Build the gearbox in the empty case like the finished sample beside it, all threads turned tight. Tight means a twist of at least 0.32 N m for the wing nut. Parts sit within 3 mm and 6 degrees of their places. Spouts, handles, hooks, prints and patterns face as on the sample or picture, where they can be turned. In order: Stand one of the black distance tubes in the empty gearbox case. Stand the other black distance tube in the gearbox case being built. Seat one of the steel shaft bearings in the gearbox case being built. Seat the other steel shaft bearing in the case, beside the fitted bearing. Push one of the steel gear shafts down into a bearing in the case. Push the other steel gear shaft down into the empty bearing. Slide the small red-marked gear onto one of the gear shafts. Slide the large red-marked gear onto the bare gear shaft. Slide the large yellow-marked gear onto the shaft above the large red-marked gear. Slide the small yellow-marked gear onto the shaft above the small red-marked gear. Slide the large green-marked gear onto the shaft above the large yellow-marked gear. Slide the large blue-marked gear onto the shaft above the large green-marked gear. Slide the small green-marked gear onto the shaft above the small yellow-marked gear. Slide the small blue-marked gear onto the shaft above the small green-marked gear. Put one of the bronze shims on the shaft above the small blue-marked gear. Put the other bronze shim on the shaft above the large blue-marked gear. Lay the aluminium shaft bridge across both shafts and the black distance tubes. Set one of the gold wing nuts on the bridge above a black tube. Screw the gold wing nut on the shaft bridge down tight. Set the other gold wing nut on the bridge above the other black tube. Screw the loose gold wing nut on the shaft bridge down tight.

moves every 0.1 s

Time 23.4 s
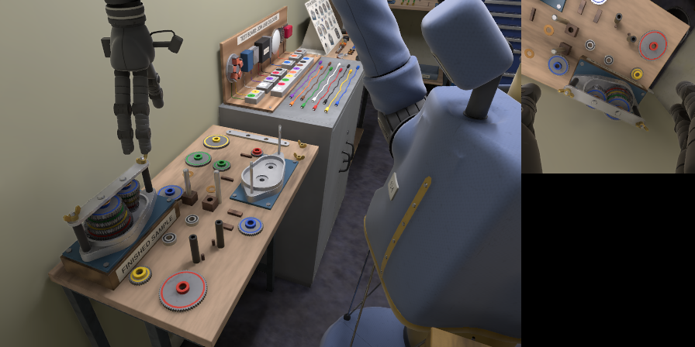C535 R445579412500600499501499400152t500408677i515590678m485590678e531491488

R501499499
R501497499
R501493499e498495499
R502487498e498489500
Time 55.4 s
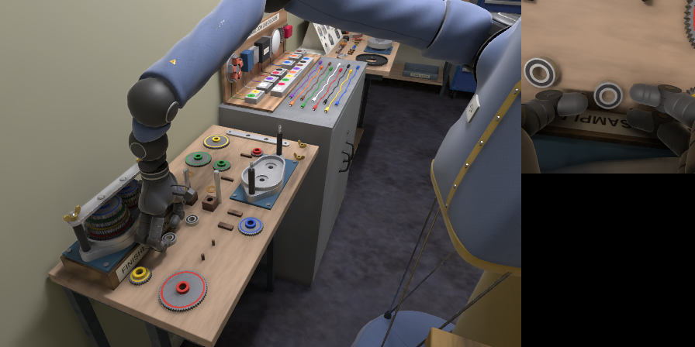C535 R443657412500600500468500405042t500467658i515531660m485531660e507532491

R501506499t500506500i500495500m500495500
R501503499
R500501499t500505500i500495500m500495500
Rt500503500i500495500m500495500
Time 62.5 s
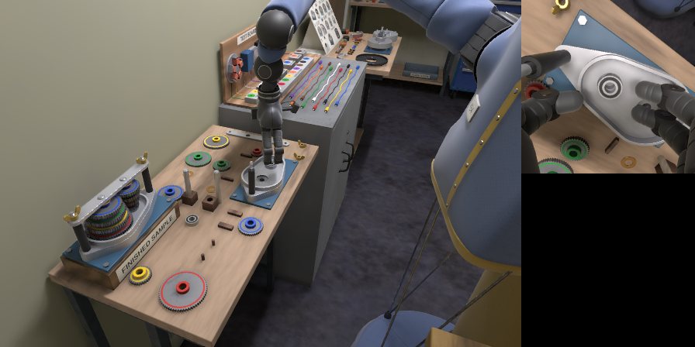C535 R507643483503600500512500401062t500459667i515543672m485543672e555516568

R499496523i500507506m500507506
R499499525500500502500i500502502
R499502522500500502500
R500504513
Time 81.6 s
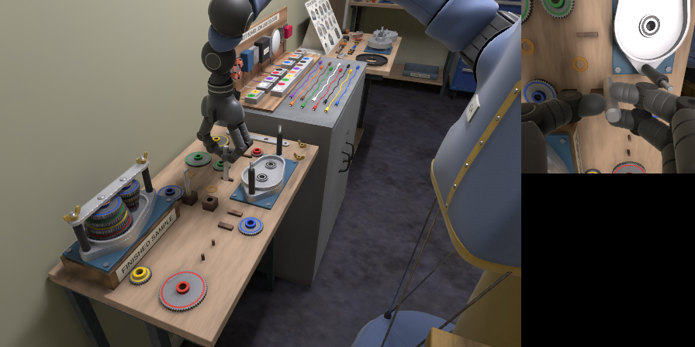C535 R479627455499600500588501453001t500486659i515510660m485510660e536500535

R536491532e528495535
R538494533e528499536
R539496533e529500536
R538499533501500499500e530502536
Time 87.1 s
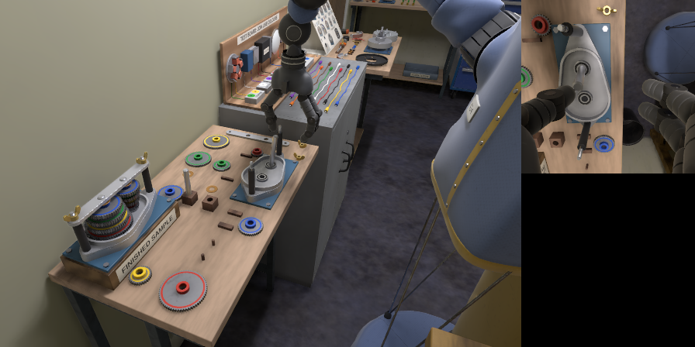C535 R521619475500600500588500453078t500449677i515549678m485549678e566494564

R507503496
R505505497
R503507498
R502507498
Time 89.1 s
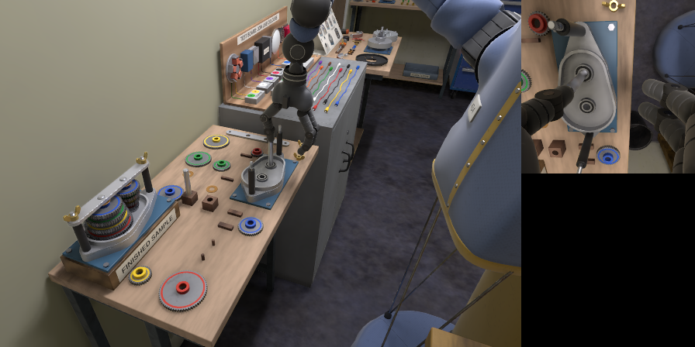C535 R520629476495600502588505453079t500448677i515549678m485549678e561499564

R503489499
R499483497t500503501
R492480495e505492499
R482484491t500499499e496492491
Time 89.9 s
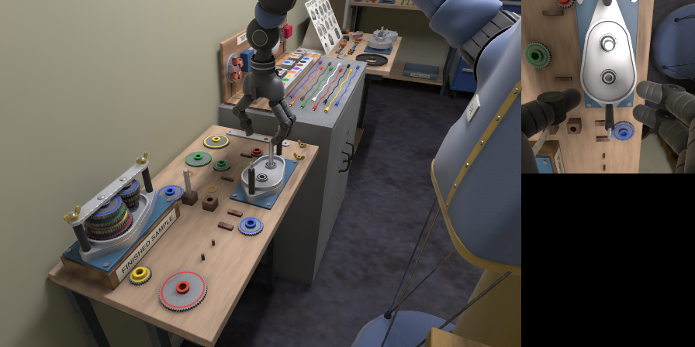C535 R500620468501600500588499453056t500460666i515538667m485538667e555494554

R452498481t500510489i500489490m500489490e473504474
R452500481t500506495i500489496m500489496e473505472
R452502481i500490499m500490499e473506471
R452504481t500503500i500494500m500494500e473508470
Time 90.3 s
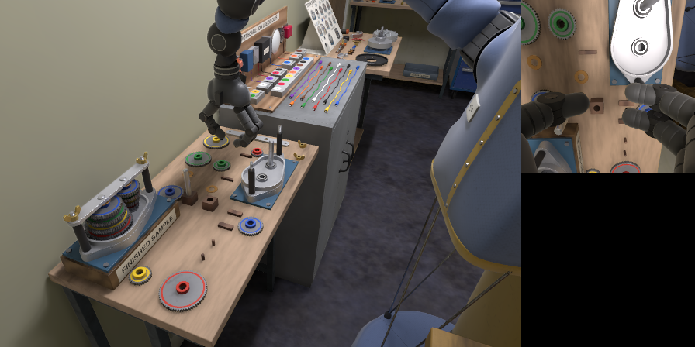C535 R478620460501600500588499453035t500468658i515525660m485525661e543495541

R452506481t500504500i500496499m500496499e473510470
R453508482t500506501i500498500e473513469
R454510482t500503499i500499499m500498499e474514468
R460514484t500508497i500494498m500494498
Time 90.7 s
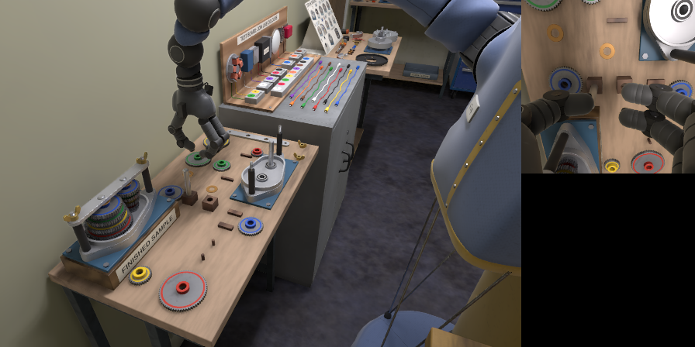C535 R458624453501600500588499453027t500474658i515523660m485523660e531500527

R469516487t500501499i500499499m500499499
R480516491t500506498i500494498m500495498
R490512495t500499501i500502501m500502501
R498507498t500499502
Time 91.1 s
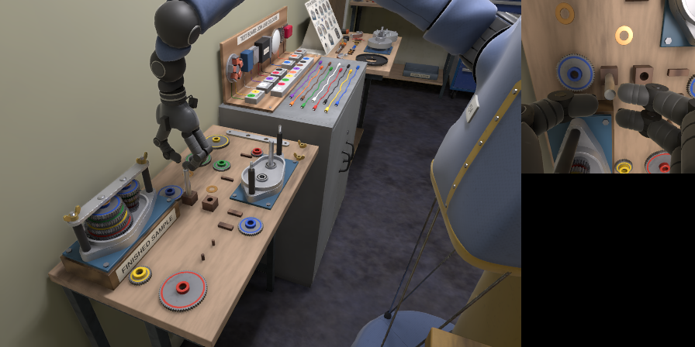C535 R450631450501600500588499453020t500477657i515520659m485520659e525505520

R501503499t500498502
Ri500502501m500502501
hold
hold
R500501498500500501500
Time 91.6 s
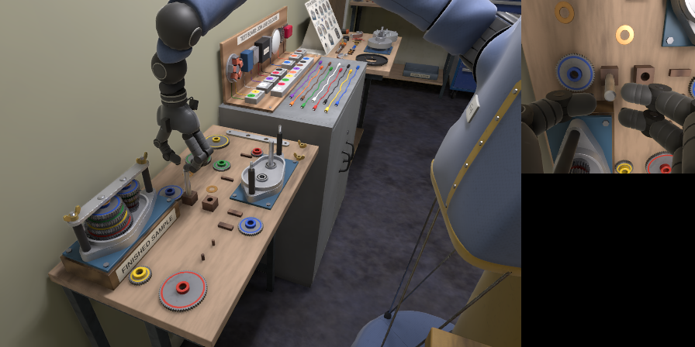C535 R450631450500600500588500453024t500476659i515522660m485522660e525506520

R499504498
R500511498
R501516499
R501518499
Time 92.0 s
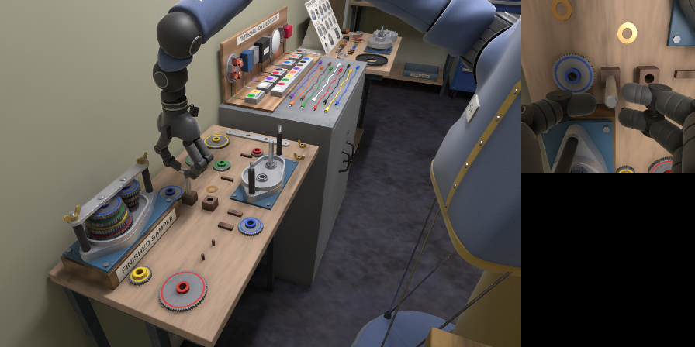C535 R450637450500600500588500453024t500476659i515522660m485522660e523509520

R501516499
R501511499e496506497
R501507499t500505500i500496500m500496500e497504497
R501503498t500506500i500495500m500495500e497505499
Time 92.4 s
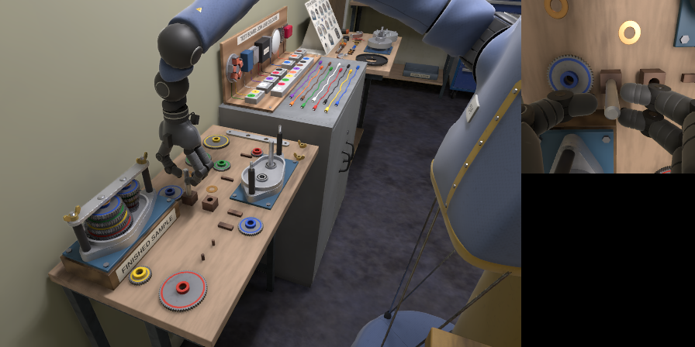C535 R450642450500600500588500453020t500479659i515521660m485521660e522511519

R501502499i500495500m500495500
Rt500503500i500495500m500495500
Rt500503500i500495500m500495500
R501499499t500503500i500495500m500495500
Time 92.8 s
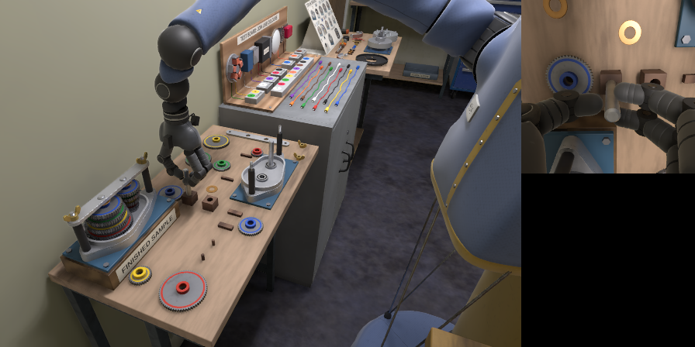C535 R450643450500600500588500453009t500483659i515514660m485514660e522512520

Rt500504500i500495500m500495500
Rt500504500i500495500m500495500
Rt500499500i500495500m500495500
Rt500500499i500499499m500500499
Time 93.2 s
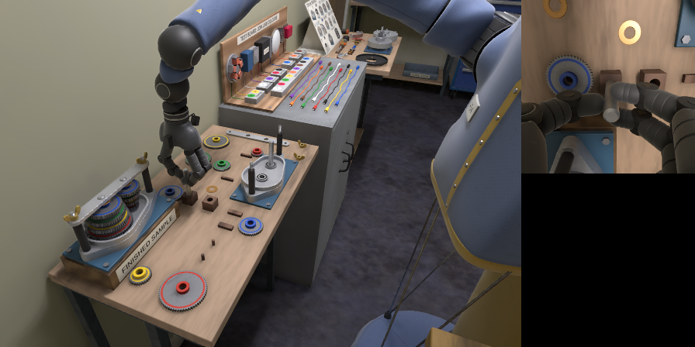C535 R450643450499600500588500453003t500485659i515510661m485509660e522512520

Rt500502498i500499498m500499498
Rt500504498i500499498
Ri500498499m500498499
hold
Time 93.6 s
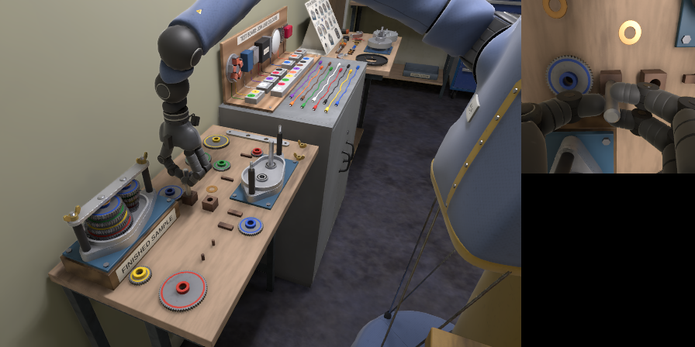C535 R450643450500600500588500453002t500486658i515511660m485510659e522512520

R501495499t500502499m500499500
R501492499
R501486499
R501481499
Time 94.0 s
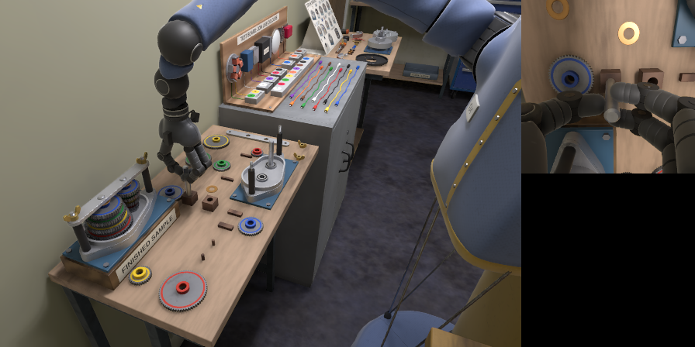C535 R450639450499600500588500453002t500486658i515511660m485510660e522511520

R501476498
R503475499t500503499i500497499m500498499
R512479502
R522484506501500500500
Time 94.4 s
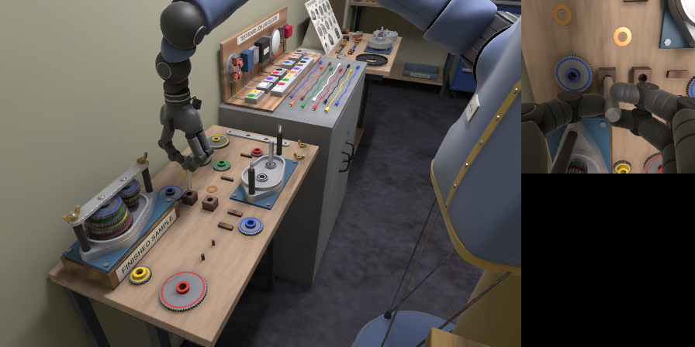C535 R453631451499600500588501453001t500486659i515511660m485510660e525506522

R534486510e516488520
R543488512t500503498i500497498e520488526
R549490514m500498499e523491531
R551493514e523494532
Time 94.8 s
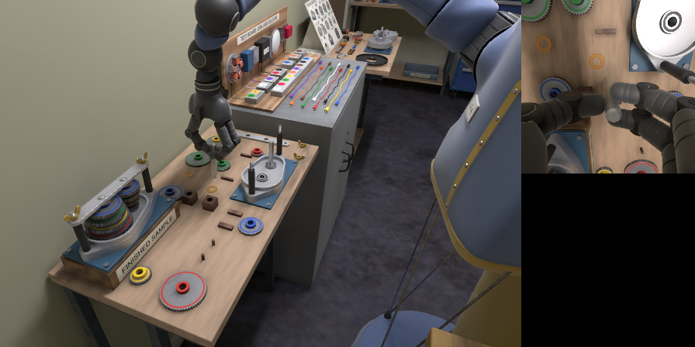C535 R471627457498600500588502453001t500487658i515511660m485510660e534500533

R551495514e523496531
R551497514e522497530
R549500514e521500528
R544502513e518502525
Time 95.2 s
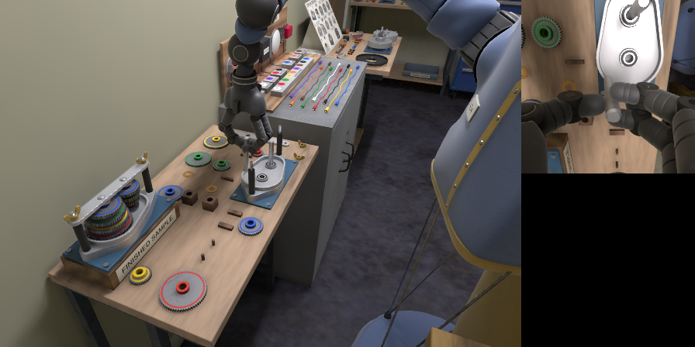C535 R492626463498600500588502453001t500487658i515511660m485510660e545498546

R534506509e512505518
R522508506
R511510502
R504509500
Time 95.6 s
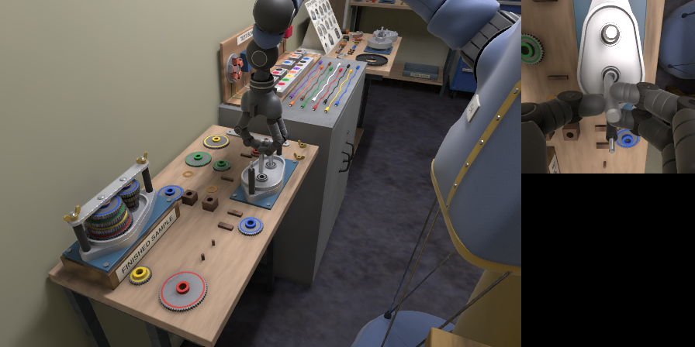C535 R500631466499600500588501453001t500487658i515511660m485510660e548500551

R501505498
hold
hold
hold
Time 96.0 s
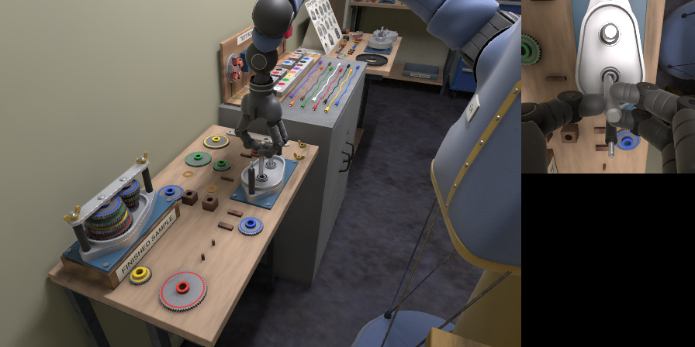C535 R501632466499600500588501453001t500487658i515511660m485510660e547501551

R501498500500500499500
hold
R500500500499500498500
R500501500498500497500
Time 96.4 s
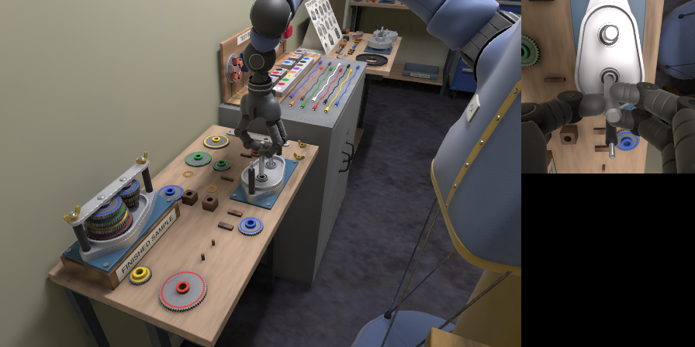C535 R501632466501600500588499453001t500487658i515511660m485510660e547501552

R501503499498500497500
R501505499
R501506499
R501505499
